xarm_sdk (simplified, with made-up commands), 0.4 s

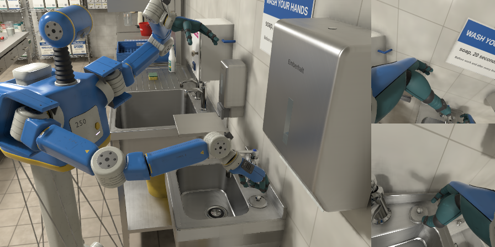R 775 37 1052, 3 37 -93, 100 -8 0, 28, tips 16 17 124, 15 76 125, 6 44 74. L 488 263 1463, 72 -46 -51, -51 -86 5, 96, tips 15 12 123, 21 -106 124, 4 -106 125. Base. Camera 959 -894 1734, -38 82 -44, 91 42 0
right.set_servo_cartesian([774.9, 36.7, 1052.2, 180.0, -21.9, 85.5])
right.set_gripper_position(247)
right.move_thumb(15.6, 17.1, 124.0)
right.move_index(15.3, 76.4, 125.2)
right.move_middle(6.2, 43.6, 74.0)
left.set_servo_cartesian([488.3, 263.1, 1462.9, 174.3, -59.1, -25.9])
left.set_gripper_position(850)
left.move_thumb(15.1, 11.9, 123.1)
left.move_index(21.2, -105.6, 124.3)
left.move_middle(4.1, -106.1, 125.3)
base.move(0.0, 0.0, 0.0)

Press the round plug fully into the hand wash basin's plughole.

right.set_servo_cartesian([781.6, 51.5, 1031.3, 180.0, -21.9, 85.4])
right.set_gripper_position(184)
right.move_thumb(15.6, 22.1, 124.0)
right.move_index(15.3, 72.4, 125.2)
right.move_middle(6.2, 43.6, 74.2)
left.set_servo_cartesian([488.4, 263.1, 1462.9, 174.5, -59.2, -26.1])
base.move(0.1, 0.2, 0.0)
